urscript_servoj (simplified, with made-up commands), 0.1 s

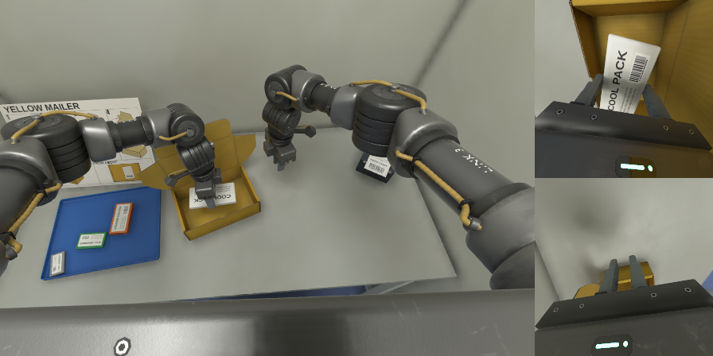R joints 71 -3 -92 44 -75 -12 23, 584 -54 155, 0 0 -100, -93 -37 0, 20. L joints 66 19 -95 79 -72 -20 65, 503 156 119, 0 0 -100, 99 12 0, 69. Torso joints 947. Base. Camera 119 -2 828, 52 -2 -85, -3 -100 0
right: servoj([1.2321, -0.0478, -1.6143, 0.7617, -1.3063, -0.2160, 0.4074])
right: rq_move(209)
left: servoj([1.1454, 0.3294, -1.6621, 1.3722, -1.2626, -0.3445, 1.1280])
left: rq_move(95)
set_torso([0.947])
set_base([0.000, 0.000, 0.0000])

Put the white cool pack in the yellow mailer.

right: servoj([1.2326, -0.0483, -1.6137, 0.7643, -1.3082, -0.2173, 0.4104])
left: servoj([1.1014, 0.2005, -1.6507, 1.1202, -1.2061, -0.3353, 1.2290])
left: rq_move(102)
set_base([0.000, 0.000, -0.0002])
